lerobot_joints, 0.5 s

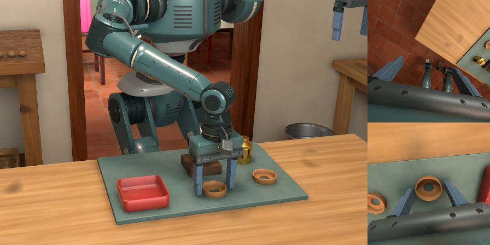R joints 88 38 -109 68 -83 71 -139, 565 -286 30, 1 0 -100, -21 -98 0, 70. L joints 121 36 -106 80 -67 97 -138, 511 210 312, 0 0 -100, 0 -100 0, 110. Torso joints 372. Base. Camera 1346 -964 605, -74 56 -38, 59 81 3
{"right_j1.pos": 88.4, "right_j2.pos": 38.3, "right_j3.pos": -109.1, "right_j4.pos": 67.9, "right_j5.pos": -83.5, "right_j6.pos": 70.6, "right_j7.pos": -138.9, "right_grip.pos": 63, "left_j1.pos": 120.5, "left_j2.pos": 36.0, "left_j3.pos": -105.9, "left_j4.pos": 80.1, "left_j5.pos": -66.5, "left_j6.pos": 96.9, "left_j7.pos": -137.9, "left_grip.pos": 100, "t1.pos": 372.2, "forward.pos": 0.0, "left.pos": 0.0, "turn_left.pos": 0.0}

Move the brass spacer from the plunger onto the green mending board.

{"right_j1.pos": 96.8, "right_j2.pos": 43.2, "right_j3.pos": -109.8, "right_j4.pos": 80.0, "right_j5.pos": -82.5, "right_j6.pos": 75.6, "right_j7.pos": -132.6, "right_grip.pos": 63, "left_j1.pos": 120.5, "left_j2.pos": 36.1, "left_j3.pos": -106.0, "left_j4.pos": 80.3, "left_j5.pos": -66.6, "left_j6.pos": 96.8, "left_j7.pos": -137.8, "left_grip.pos": 100, "t1.pos": 373.3, "forward.pos": 0.0, "left.pos": 0.0, "turn_left.pos": 0.0}
